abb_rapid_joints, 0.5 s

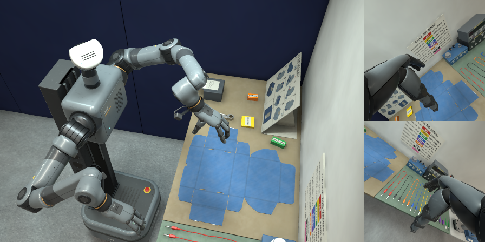R joints -27 63 55 134 80 -89 15, 385 -468 1164, 0 0 -100, 100 0 0, 96, tips 17 -13 122, 29 106 123, 6 107 125, -18 107 121. L joints 114 28 -68 59 -102 89 -125, 597 -110 1307, 0 0 -100, -100 0 0, 96, tips 17 13 122, 29 -106 123, 6 -107 125, -18 -107 121. Torso joints 706. Base. Camera 772 -942 2406, -21 61 -77, 95 30 -2
T_ROB_R: MoveAbsJ [-26.7,62.8,55.0,133.8,79.9,-89.5,15.2], vmax, fine, tool0;
T_ROB_R: g_MoveTo 96.0;
T_ROB_R: Set_thumb [16.8,-12.7,121.9];
T_ROB_R: Set_index [29.1,106.0,123.5];
T_ROB_R: Set_middle [5.6,107.0,124.6];
T_ROB_R: Set_ring [-18.0,106.8,121.1];
T_ROB_L: MoveAbsJ [114.1,28.0,-68.0,58.6,-102.2,89.1,-125.4], vmax, fine, tool0;
T_ROB_L: g_MoveTo 96.0;
T_ROB_L: Set_thumb [16.8,12.6,122.0];
T_ROB_L: Set_index [29.1,-106.0,123.5];
T_ROB_L: Set_middle [5.6,-106.9,124.6];
T_ROB_L: Set_ring [-18.0,-107.0,121.0];
Set_torso [706.3];
Set_base [0.0,0.0,0.0];

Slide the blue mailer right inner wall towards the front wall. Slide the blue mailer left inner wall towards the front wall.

T_ROB_R: MoveAbsJ [-26.8,62.5,55.3,133.8,80.0,-89.6,14.9], vmax, fine, tool0;
T_ROB_L: MoveAbsJ [114.3,27.7,-68.0,58.2,-102.2,89.1,-125.4], vmax, fine, tool0;
Set_base [-10.1,-0.4,4.3];
